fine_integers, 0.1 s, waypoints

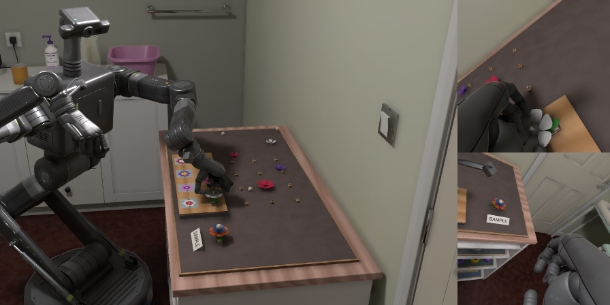R 400 -342 260, 0 0 -100, 100 0 0, 14, tips 17 27 106, 18 67 108, 6 43 74, -10 40 66, -21 39 60. L 618 -48 56, 2 -5 -100, -81 -59 1, 27, tips 16 -18 107, 16 -76 108, 6 -43 70, -10 -41 62, -21 -40 56. Base. Camera 1296 -1310 893, -40 81 -43, 89 45 2
40007,-34209,25998,-22184,-22198,-55,1375,1693,2657,10593,1762,6723,10768,573,4340,7433,-973,4049,6555,-2139,3872,5952,61812,-4798,5587,27702,-14090,695,2717,1640,-1769,10679,1606,-7646,10760,602,-4325,6970,-992,-4101,6174,-2111,-4040,5577,0,0,0

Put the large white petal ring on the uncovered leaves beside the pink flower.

40016,-34227,25992,-22336,-22072,-8,1365,1692,2660,10594,1755,6716,10775,570,4345,7447,-975,4052,6570,-2123,3877,6008,61794,-4821,5058,27833,-14005,528,2530,1634,-1858,10663,1602,-7374,10673,601,-4326,6960,-1010,-4029,6253,-2072,-4039,5563,36,-53,-2
